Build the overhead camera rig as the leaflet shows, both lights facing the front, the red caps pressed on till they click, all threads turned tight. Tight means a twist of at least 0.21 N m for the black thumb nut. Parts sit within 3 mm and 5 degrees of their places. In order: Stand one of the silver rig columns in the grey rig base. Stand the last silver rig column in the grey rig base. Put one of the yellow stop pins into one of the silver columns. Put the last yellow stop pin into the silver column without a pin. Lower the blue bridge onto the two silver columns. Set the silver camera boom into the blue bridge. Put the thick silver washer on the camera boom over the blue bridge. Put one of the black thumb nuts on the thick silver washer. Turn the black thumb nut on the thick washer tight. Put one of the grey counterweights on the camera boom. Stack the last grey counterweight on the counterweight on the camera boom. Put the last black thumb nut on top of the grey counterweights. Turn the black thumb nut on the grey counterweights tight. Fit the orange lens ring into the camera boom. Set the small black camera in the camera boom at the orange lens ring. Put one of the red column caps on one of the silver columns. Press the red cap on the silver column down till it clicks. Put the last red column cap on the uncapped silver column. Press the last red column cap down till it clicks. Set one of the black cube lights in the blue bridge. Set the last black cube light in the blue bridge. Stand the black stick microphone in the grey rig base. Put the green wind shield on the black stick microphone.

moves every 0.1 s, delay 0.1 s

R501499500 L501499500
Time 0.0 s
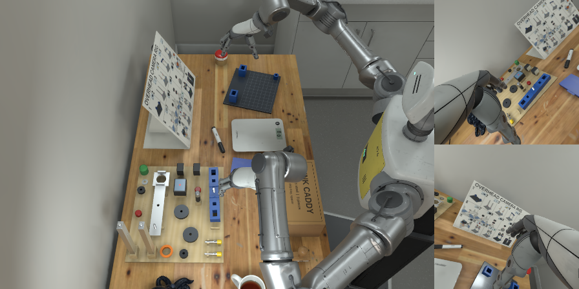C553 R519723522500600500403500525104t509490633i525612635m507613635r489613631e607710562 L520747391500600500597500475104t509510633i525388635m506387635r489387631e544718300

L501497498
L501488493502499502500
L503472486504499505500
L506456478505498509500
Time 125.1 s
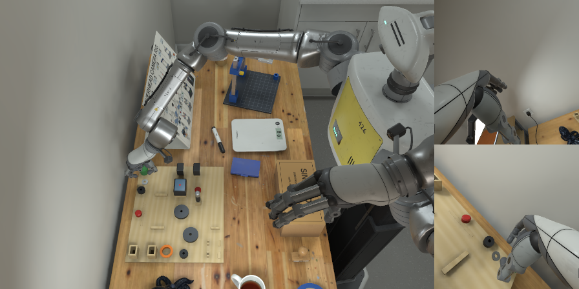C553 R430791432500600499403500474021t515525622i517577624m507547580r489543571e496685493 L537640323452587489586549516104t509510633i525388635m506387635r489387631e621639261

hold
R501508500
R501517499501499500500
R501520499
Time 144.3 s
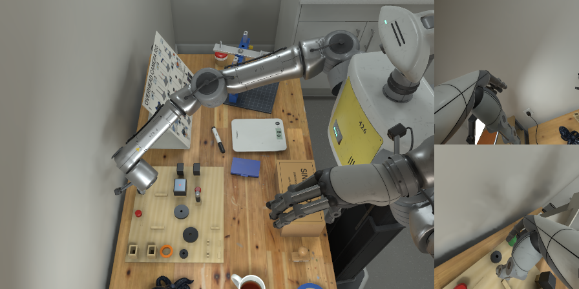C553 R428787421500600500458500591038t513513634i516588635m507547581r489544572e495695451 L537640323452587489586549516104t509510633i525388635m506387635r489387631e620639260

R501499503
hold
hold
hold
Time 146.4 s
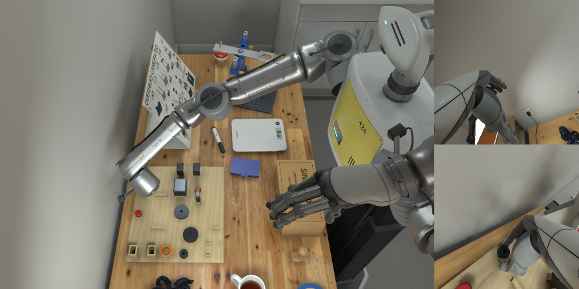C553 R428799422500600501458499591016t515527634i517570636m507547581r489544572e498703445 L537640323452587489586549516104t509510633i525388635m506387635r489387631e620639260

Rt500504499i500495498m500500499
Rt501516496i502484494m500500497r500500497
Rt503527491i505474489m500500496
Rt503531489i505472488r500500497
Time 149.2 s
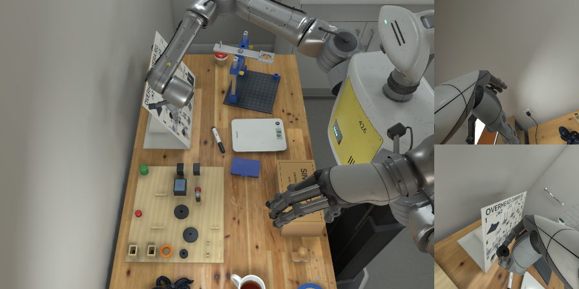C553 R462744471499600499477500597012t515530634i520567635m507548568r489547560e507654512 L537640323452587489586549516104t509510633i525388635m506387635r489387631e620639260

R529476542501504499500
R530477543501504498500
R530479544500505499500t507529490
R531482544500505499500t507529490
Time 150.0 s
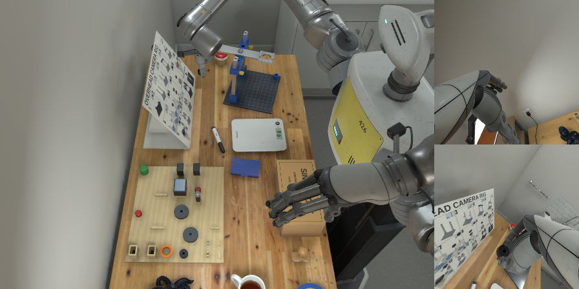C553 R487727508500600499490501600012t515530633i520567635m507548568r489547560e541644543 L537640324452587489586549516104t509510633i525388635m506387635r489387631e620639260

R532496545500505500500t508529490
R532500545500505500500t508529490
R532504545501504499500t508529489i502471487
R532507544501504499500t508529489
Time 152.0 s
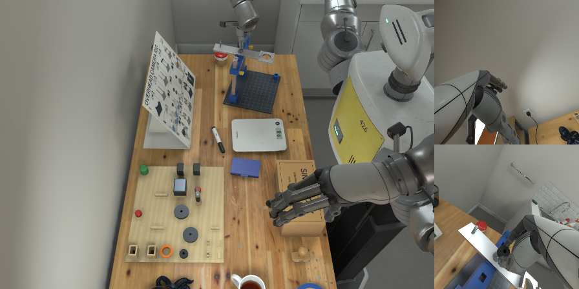C553 R523742561501600499508501600012t515530633i517567635m507548568r489547560e593648557 L537640324452587489586549516104t509510633i525388635m506387635r489387631e620639260

Rt508529489
Rt508529489
R501499499t508529489
R501501499t508529489
R502503499t508529489
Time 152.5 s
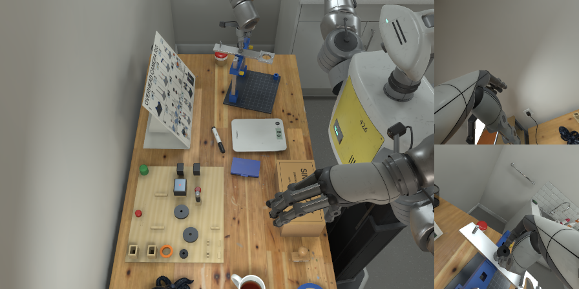C553 R523742561501600499508500600012t515530633i517567635m507548568r489547560e592648557 L537640324452587489586549516104t509510633i525388635m506387635r489387631e620639260

R502504499t508529489
R502504499t508529489
R501504499t508529489
R501504499t508529489
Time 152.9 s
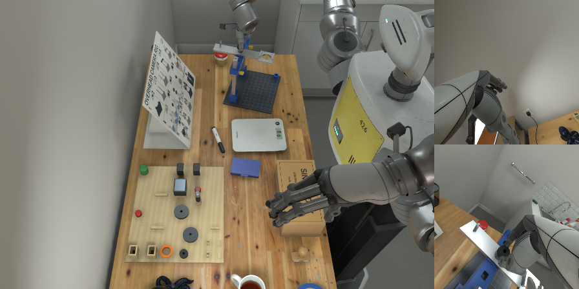C553 R523744561501600499508500600012t515530633i517567635m507548568r489547560e591647557 L537640324452587489586549516104t509510633i525388635m506387635r489387631e620639260

R502504499t507529489
R502504500t507529489
R501499500t507529489
Rt507529490
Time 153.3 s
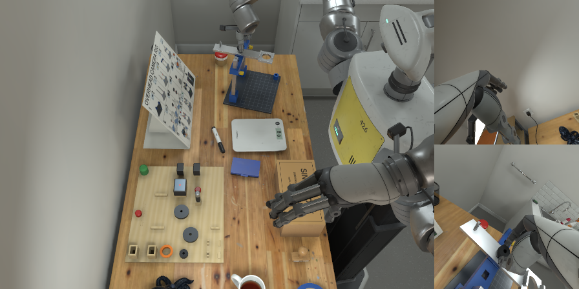C553 R523745561501600500508500600012t515530633i517567635m507548568r489547560e590647557 L537640323452587489586549516104t509510633i525388635m506387635r489387631e620639260

Rt507529489
Rt507529489
Rt507529489
R502499499t507529489
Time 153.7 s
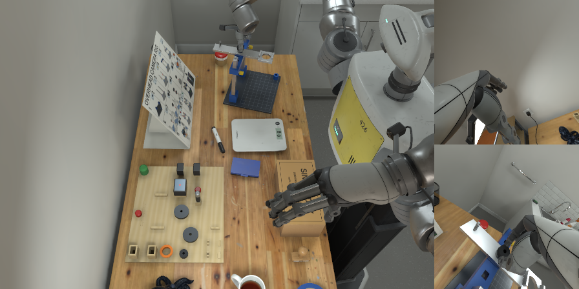C553 R523745561501600500508500600012t515530633i517567635m507548568r489547560e590647557 L537640324452587489586549516104t509510633i525388635m506387635r489387631e620639260

R502499499500502500500t507529489
R502500499500517500500t507529489
R502500500500534500500t507529489
R501500499500542499500t507529489
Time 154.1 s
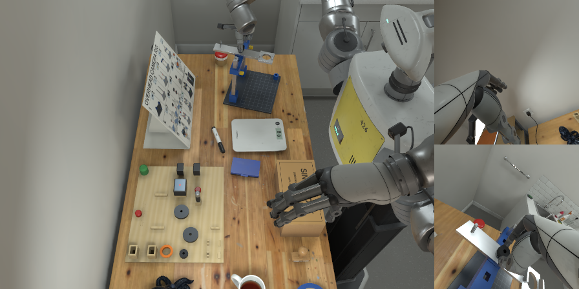C553 R523745561500600500525500597012t515530633i517567635m507548568r489547560e587647557 L537640324452587489586549516104t509510633i525388635m506387635r489387631e620639260

R500500499500544499500t507529489
R501499499500545500500t507529489
R503499499500545500500t507529489
R503500499500545500500t507529489
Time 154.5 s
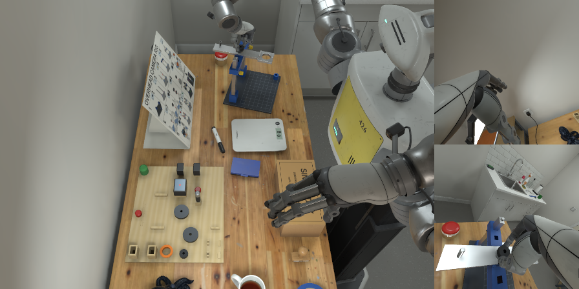C553 R523745560500600500578500562012t515530633i517567635m507548568r489547560e574648556 L536640324452587489586549516104t509510633i525388635m506387635r489387631e619639260

R502500499500545500500t507529489
R501500499500545500500t507529489
R501499499500543500500t507529490
R501499500499528500500t507529490
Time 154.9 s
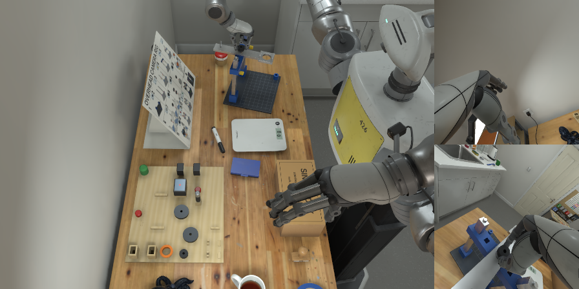C553 R523745560500600500600500502012t515530633i517567635m507548568r489547560e568649555 L537640324452587489586549516104t509510633i525388635m506387635r489387631e620639260

R501500500499511500500
hold
hold
Rt506523493i504477491
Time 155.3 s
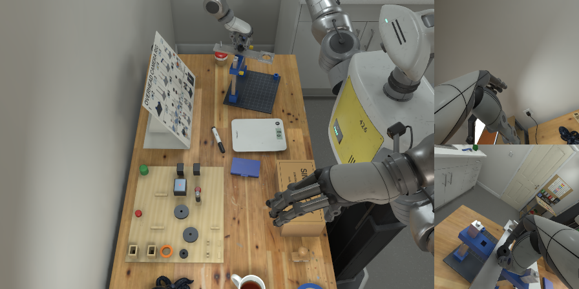C553 R523745560500600499599500485012t515530633i517567635m507548568r489547560e567650555 L537640324452587489586549516104t509510633i525388635m506387635r489387631e620639260

Rt502509498i501491498
Rt500499500i499500500
Ri500501500
hold
Rt500500499i500501500
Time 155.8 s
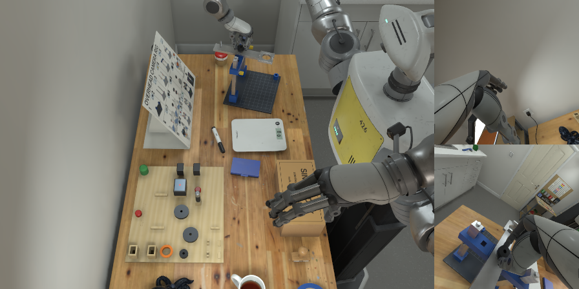C553 R523745560500600499599500485015t515528634i517569635m507548568r489547560e567650555 L537640324452587489586549516104t509510633i525388635m506387635r489387631e620639260

Rt500498500i500502500
Rt499496500i499506500m500499503r500499503
Ri500506500m500497505r500499505
Rt500499501m500499509r500499506
R502498499500498500500m500499508r500499506
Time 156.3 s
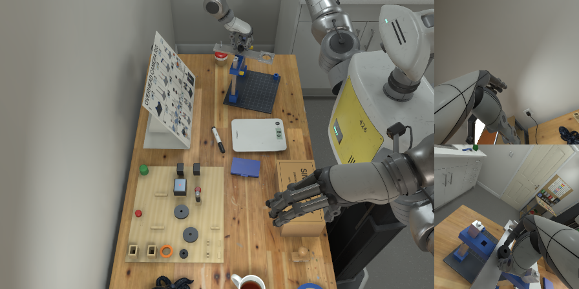C553 R523745560500600499599500485020t514525634i516574636m507547570r489546563e567650555 L537640324452587489586549516104t509510633i525388635m506387635r489387631e620639260

R502498500500482500500m499501506r500499505
R502499500500462501500m499501504r500498504
R501499499500452501500
R501498499500449500500
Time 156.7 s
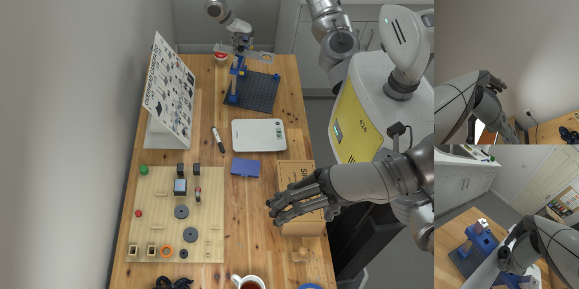C553 R524745560500600499599500512020t514525634i517577636m507547579r489544570e568649555 L537640324452587488586549516104t509510633i525388635m506387635r489387631e620639260

R501498499500449500500r500500501
R501498500501449500500e525498504
R501499500501449501500
R500499499500449501500
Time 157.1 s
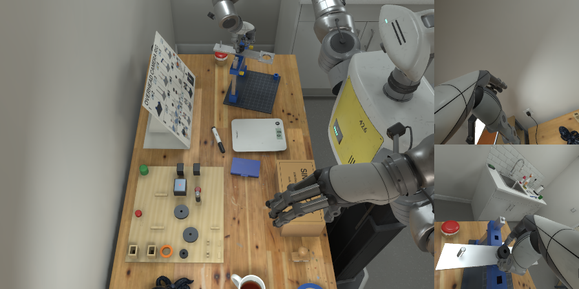C553 R524745561501600499565500576021t514525634i517577636m506547580r489544571e576647556 L537640324452587489586549516104t509510633i525388635m506387635r489387631e620639260

R501499499500449500500
R501499499500449500500
R500499499500449501500e551500496
R500498499499449502500
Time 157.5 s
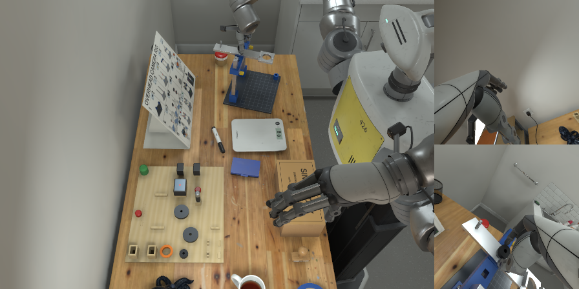C553 R523745561502600499496501600021t514525634i517577636m506547580r489544571e593647556 L537640324452587489586549516104t509510633i525388635m506387635r489387631e620639260

R501498498499449502500
R502498499500451501500e535491489
R501498499500468502500 Le498501499
R501498500
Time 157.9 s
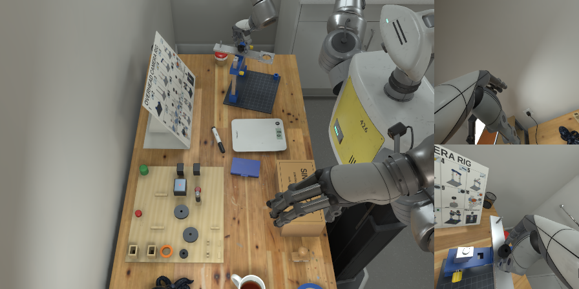C553 R523745560503600500430502571021t514525634i517577636m506547580r489544571e610645553 L537640324452587489586549516104t509510633i525388635m506387635r489387631e620639260

R500499500499498501500
hold
hold
Rt500502500i499498500
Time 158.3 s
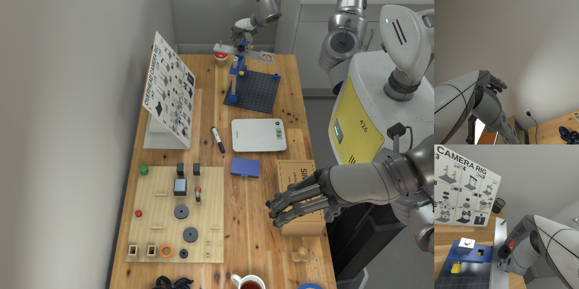C553 R523745560502600500422502563021t514525634i517577636m506547580r489544571e612644552 L537640324452587489586549516104t509510633i525388635m506387635r489387631e620639260

Rt501506500i499495500
hold
Rt501505500i500494500
Rt501505500i501494500
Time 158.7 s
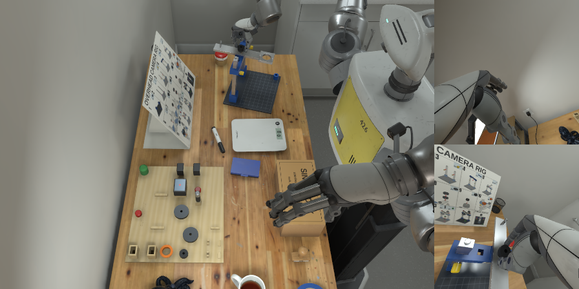C553 R523745560502600500422501563015t515529634i516573636m506547580r489544571e612644552 L537640324452587489586549516104t509510633i525388635m506387635r489387631e620639260

Rt500505499i501494499
Rt501516495i502483495m500500498r500500497
Rt503527490i504473489m500500496
R502499499500502500500t503531488i505470487r500500497
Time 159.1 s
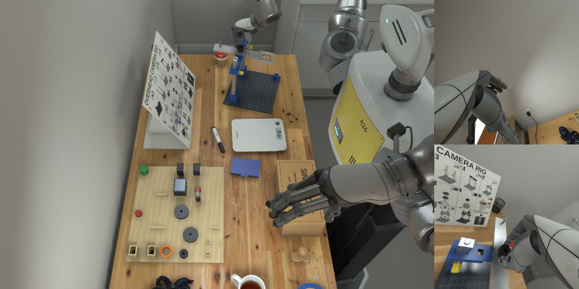C553 R523745560502600500422501563012t515531635i516571636m506547580r489544571e612644552 L537640324452587489586549516104t509510633i525388635m506387635r489387631e620639260

R502499499500518500500t504532488i506469487m500500497r500500497
R501499499500538500500t503532488m500500497r500500497e479511509
R499499499501548500500t504532488m500500497r500500497
R499499499501551499500t504532487m500500497r500500497
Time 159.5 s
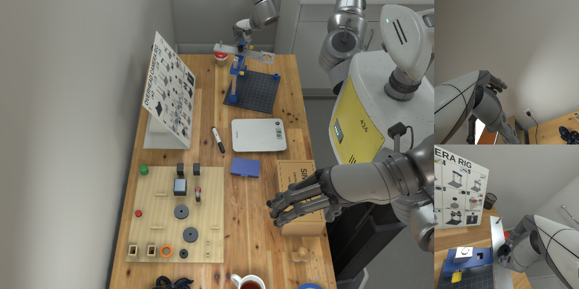C553 R523745560501600499442502581011t515532634i516569635m507547575r489544567e609646554 L537640324452587489586549516104t509510633i525388635m506387635r489387631e619639260

R499499499501551499500t504532487m500500497r500501497e447503507
R499499500501551499500t504532487m500500497r500501497
R501499500501551499500t503532488m500500497r500501497
R502499500501552499500t503531488m500500497r500501498
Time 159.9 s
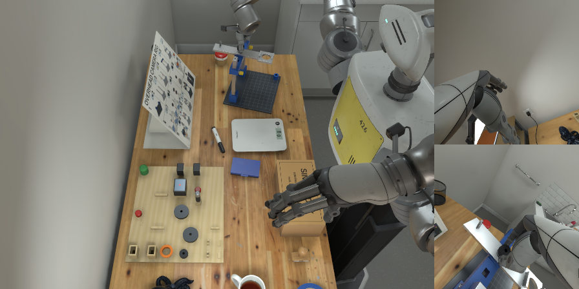C553 R522745560500600498512502599010t515532634i516570635m507547571r489545563e589647557 L536640324452587489586549516104t509510633i525388635m506387635r489387631e620639260

R501499500500551499500t503531488m500501498
R500499500500551499500t503532488m500501498r500502499
R501499500500551499500t503532487
R501499500500551499500t503532487
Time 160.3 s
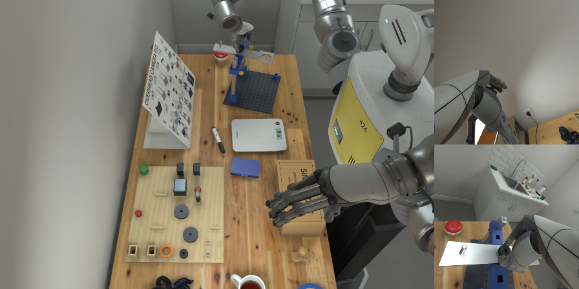C553 R522745560499600499577501564011t515532634i516569635m507548568r489546561e573648556 L537640324452587489586549516104t509510633i525388635m506387635r489387631e620639260

R501499500500551499500t503532488
R501499500500549499500t503531488
R501499500500533500500t503531488
Rt503531488
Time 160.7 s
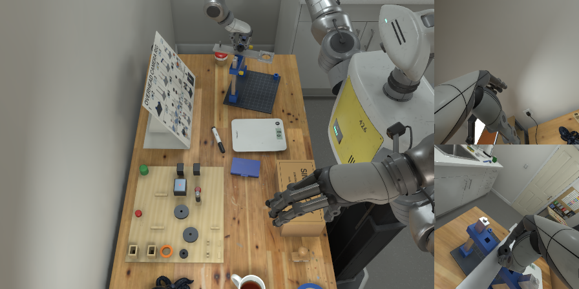C553 R522745560500600499600500496011t515532634i516570635m507548567r489547560e566650555 L537640324452587489586549516104t509510633i525388635m506387635r489387631e620639260

R502498500t503531488
R502498499500501500500t503531488
Rt503532488
R501499499500500500500t503531488
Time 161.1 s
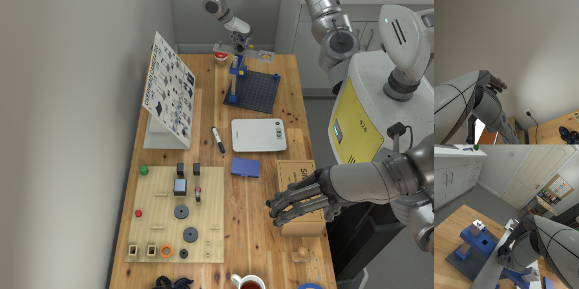C553 R522745561499600499599501484011t515532634i516570635m507548567r489547560e566650555 L537640324452587489586549516104t509510633i525388635m506387635r489387631e620639260

Rt502526491i504476491
Rt501510498i502490498
Rt500499500i500501500
hold
hold
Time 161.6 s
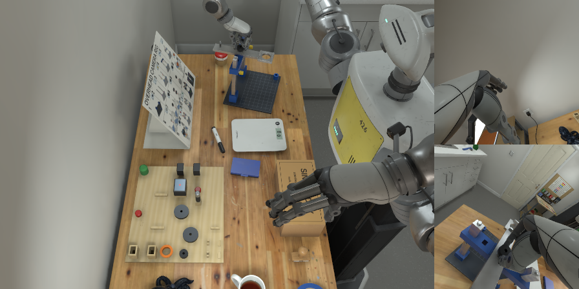C553 R522745561499600499599501485013t515531634i516571636m507548567r489547560e566650555 L537640324452587489586549516104t509510633i525388635m506387635r489387631e620639260

Rt500499500i500500499
Rt500498500i500502500
Rt499494500i500505500m500499503r500499503
Rt499495500m500498507r500499505
